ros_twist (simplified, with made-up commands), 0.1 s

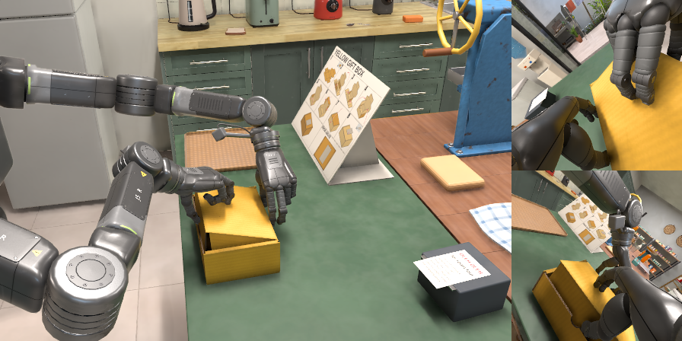R 472 46 112, 22 12 -97, 84 47 25, 61, tips 15 9 125, 23 86 125, 6 86 125, -10 40 66, -21 39 60. L 606 68 72, 0 0 -100, -16 99 0, 60, tips 15 -9 124, 24 -84 126, 6 -84 125, -10 -41 66, -21 -39 59. Base. Camera 459 -829 688, 11 86 -49, 99 -15 -3

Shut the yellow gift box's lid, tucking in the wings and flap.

right_twist: {linear: {x: -0.007, y: -0.001, z: -0.004}, angular: {x: -0.39, y: 0.58, z: 0.00}}
right_gripper: {position: 0.045}
right_thumb: {thumb_x: 0.013, thumb_y: 0.005, thumb_z: 0.002}
right_index: {index_x: -0.009, index_y: -0.011, index_z: -0.008}
right_middle: {middle_x: 0.001, middle_y: -0.011, middle_z: -0.002}
right_ring: {ring_x: 0.000, ring_y: 0.000, ring_z: 0.000}
right_little: {little_x: -0.002, little_y: 0.000, little_z: -0.011}
left_twist: {linear: {x: 0.000, y: 0.000, z: 0.000}, angular: {x: 0.00, y: 0.00, z: 0.00}}
left_gripper: {position: 0.060}
left_thumb: {thumb_x: 0.000, thumb_y: 0.000, thumb_z: 0.000}
left_index: {index_x: 0.000, index_y: 0.000, index_z: 0.000}
left_middle: {middle_x: 0.000, middle_y: 0.000, middle_z: 0.000}
left_ring: {ring_x: 0.000, ring_y: 0.000, ring_z: 0.000}
left_little: {little_x: 0.000, little_y: 0.000, little_z: 0.000}
cmd_vel: {linear: {x: 0.000, y: 0.000}, angular: {z: 0.00}}
